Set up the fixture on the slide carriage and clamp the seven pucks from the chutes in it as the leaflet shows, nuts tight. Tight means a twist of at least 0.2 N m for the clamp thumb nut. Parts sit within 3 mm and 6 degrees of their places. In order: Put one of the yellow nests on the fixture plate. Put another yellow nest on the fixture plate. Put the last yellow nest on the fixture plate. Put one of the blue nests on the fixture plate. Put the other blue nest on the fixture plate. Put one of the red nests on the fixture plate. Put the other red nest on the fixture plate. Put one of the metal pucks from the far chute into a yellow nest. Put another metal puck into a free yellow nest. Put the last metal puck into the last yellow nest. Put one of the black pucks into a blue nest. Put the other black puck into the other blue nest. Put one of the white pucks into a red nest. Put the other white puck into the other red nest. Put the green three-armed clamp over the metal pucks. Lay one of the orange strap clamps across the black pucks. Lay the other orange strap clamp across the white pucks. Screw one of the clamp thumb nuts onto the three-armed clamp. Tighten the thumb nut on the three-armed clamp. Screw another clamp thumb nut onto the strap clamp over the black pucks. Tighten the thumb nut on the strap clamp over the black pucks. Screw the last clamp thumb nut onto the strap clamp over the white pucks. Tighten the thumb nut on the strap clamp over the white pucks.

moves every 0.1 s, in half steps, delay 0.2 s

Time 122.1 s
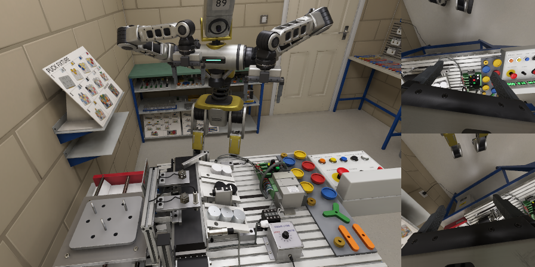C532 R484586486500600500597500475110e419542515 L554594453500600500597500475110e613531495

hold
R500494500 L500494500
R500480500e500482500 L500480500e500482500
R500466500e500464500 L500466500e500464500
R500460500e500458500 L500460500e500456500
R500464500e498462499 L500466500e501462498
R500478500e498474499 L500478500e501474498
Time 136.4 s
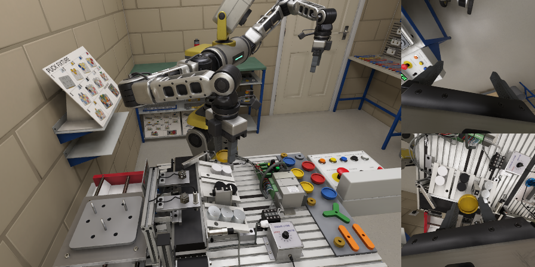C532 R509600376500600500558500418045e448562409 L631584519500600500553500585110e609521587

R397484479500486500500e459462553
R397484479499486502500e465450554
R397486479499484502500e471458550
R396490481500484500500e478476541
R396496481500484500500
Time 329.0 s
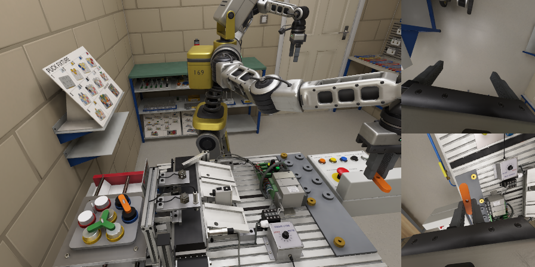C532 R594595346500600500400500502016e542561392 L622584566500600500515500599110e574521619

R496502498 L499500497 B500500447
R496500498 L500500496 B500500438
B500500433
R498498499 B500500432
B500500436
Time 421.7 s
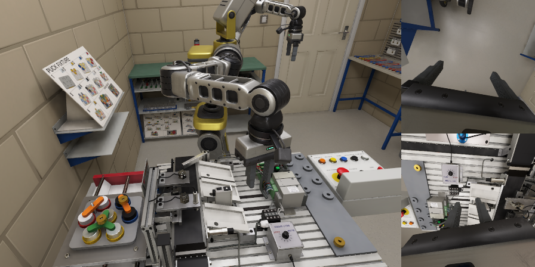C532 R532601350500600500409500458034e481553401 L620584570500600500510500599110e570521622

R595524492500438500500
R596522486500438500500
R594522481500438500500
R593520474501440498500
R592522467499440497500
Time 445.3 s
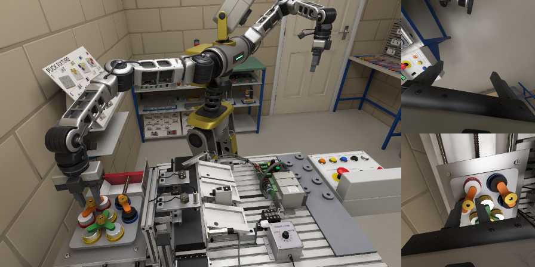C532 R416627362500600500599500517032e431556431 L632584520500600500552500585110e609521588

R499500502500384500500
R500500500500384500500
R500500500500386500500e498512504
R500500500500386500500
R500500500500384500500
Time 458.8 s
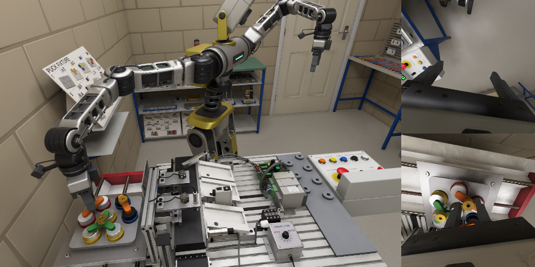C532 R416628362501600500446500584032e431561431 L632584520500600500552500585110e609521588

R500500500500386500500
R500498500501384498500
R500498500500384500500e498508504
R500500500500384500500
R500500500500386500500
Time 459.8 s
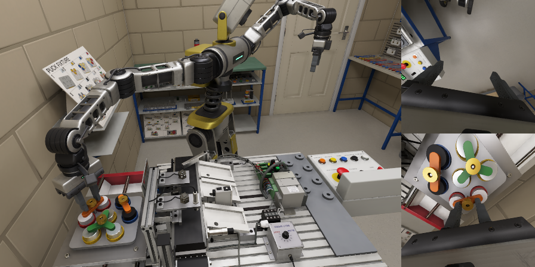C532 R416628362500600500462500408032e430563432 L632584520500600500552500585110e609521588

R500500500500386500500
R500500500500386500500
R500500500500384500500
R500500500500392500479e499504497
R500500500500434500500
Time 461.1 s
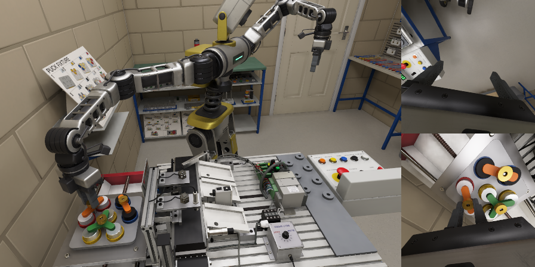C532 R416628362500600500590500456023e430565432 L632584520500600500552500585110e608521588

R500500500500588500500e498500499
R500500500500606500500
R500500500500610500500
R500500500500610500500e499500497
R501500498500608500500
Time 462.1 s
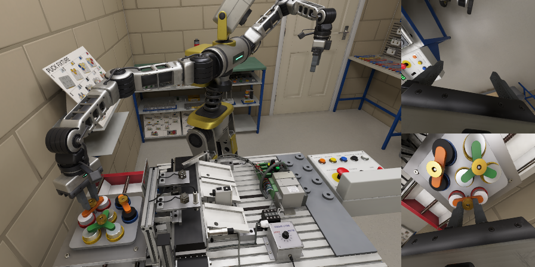C532 R415628362500600500454500411023e430564432 L632584520500600500552500585110e609521588

R500500496500608500500e502500496
R500500496500610500500
R500500496500610500500
R500500496500610500500
R497500496500610500500e502496496
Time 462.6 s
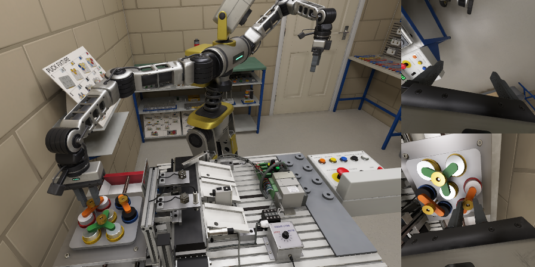C532 R416628362500600500400500494023e430563432 L632584520500600500552500585110e609521588

R497500496499610502500
R497500496499606502500e500498500
R497500496499588502500
R497500496499570502500
R497500496500560500500
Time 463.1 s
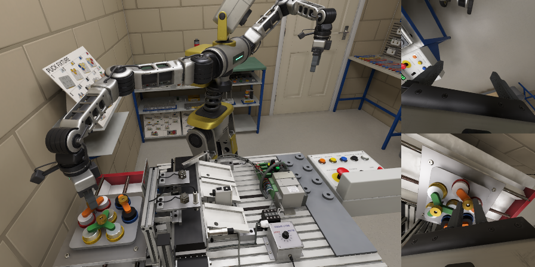C532 R416628362501600500443500582023e430561432 L632584520500600500552500585110e609521588

R496500498500558500500
R496500498500560500500e500500500
R496500498502560501500
R496500498502560501500
R496500498500556500500
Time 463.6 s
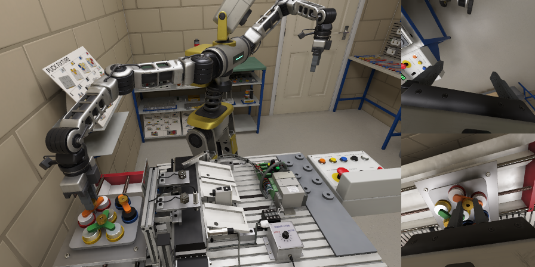C532 R416628362501600500498500600023e430560432 L632584520500600500552500585110e609521588

R496500498500536500500
hold
hold
R496500498499504502511
hold
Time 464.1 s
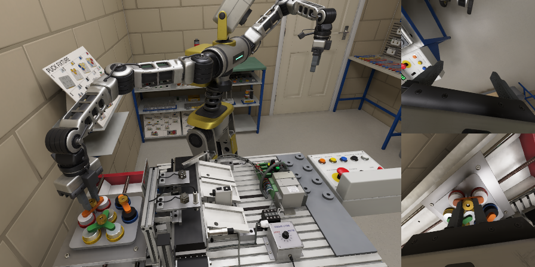C532 R416628362501600500533500594023e431559431 L632584520500600500552500585110e609521588

hold
hold
hold
hold
R500490500
R500478500
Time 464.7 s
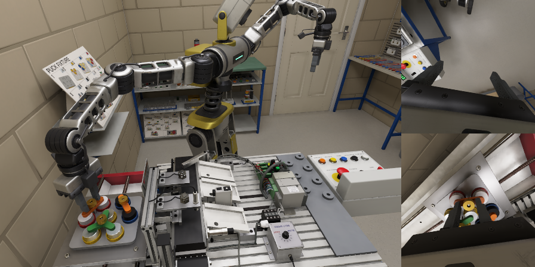C532 R415628362500600500535500594034e431559431 L632584520500600500552500585110e609521588

R500458500e498490504
R502440501
R499424502
R500414500
R500418500
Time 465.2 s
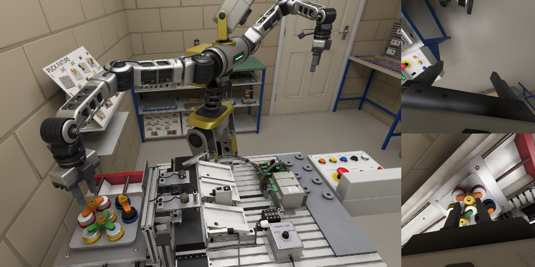C532 R416619362500600500535501594034e430556432 L632584520500600500552500585110e609521588

R500432500
R500452500
R500472500
R500488500
hold
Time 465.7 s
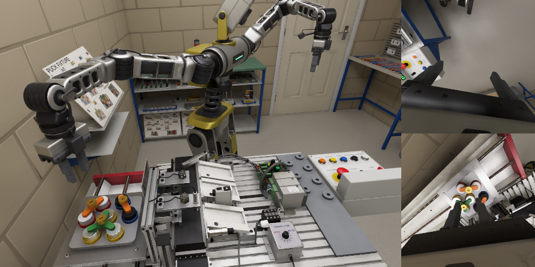C532 R416599362500600500535500594034e432548432 L632584520500600500552500585110e609521588

R500500500
hold
hold
hold
hold
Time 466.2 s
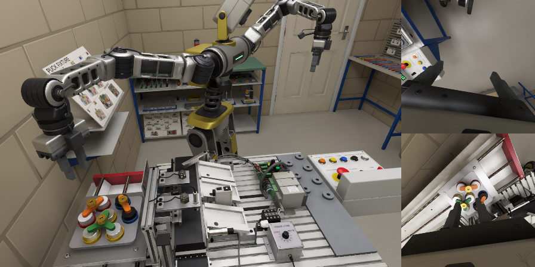C532 R416598362500600500535500594034e432547432 L632584520500600500552500585110e609521588

hold
hold
hold
hold
hold
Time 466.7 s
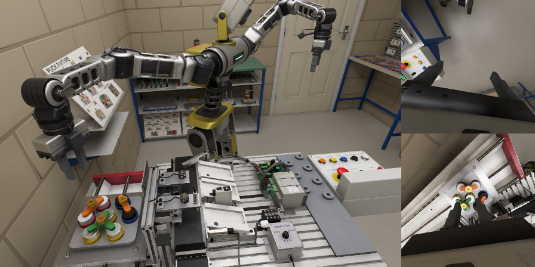C532 R416598362500600500535500594034e432547432 L632584520500600500552500585110e609521588

done
